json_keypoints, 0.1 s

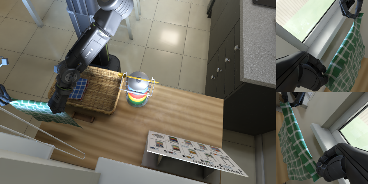R 651 -38 302, 4 3 -100, 84 53 5, 0, tips 13 38 102, 19 46 104, 5 46 104, -8 36 47, -18 35 43. L 636 196 309, 4 -2 -100, -90 43 -4, 0, tips 13 -34 102, 19 -46 105, 5 -46 103, -8 -36 47, -18 -35 43. Base. Camera 837 546 1069, -42 -5 -91, -22 97 4
{"right": {"points": [646.5, -40.7, 421.6, 643.0, -42.9, 301.2, 659.9, -32.3, 302.2], "thumb": [13.5, 37.7, 101.9], "index": [19.1, 45.6, 104.1], "middle": [4.5, 46.1, 103.6], "ring": [-8.1, 35.8, 47.1], "little": [-18.3, 35.3, 42.6]}, "left": {"points": [631.5, 198.0, 428.4, 626.7, 200.4, 308.1, 644.7, 191.9, 308.9], "thumb": [13.2, -34.4, 102.5], "index": [19.5, -46.1, 104.7], "middle": [4.5, -45.9, 103.5], "ring": [-8.2, -36.1, 47.0], "little": [-18.2, -34.7, 43.2]}, "base": [0.0, 0.0, 0.000]}

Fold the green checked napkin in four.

{"right": {"points": [646.5, -40.4, 429.6, 643.0, -42.6, 309.3, 659.9, -31.9, 310.3], "thumb": [14.1, 40.1, 101.0], "index": [19.4, 43.9, 104.0], "middle": [4.5, 44.6, 102.8], "ring": [-8.2, 35.1, 47.8], "little": [-18.1, 35.4, 42.5]}, "left": {"points": [631.5, 198.1, 435.7, 626.7, 200.4, 315.4, 644.7, 191.9, 316.2], "thumb": [13.4, -38.3, 101.0], "index": [18.8, -43.7, 103.7], "middle": [4.9, -44.6, 103.1], "ring": [-8.2, -35.5, 47.4], "little": [-18.0, -34.9, 43.5]}, "base": [0.0, -0.2, 0.000]}
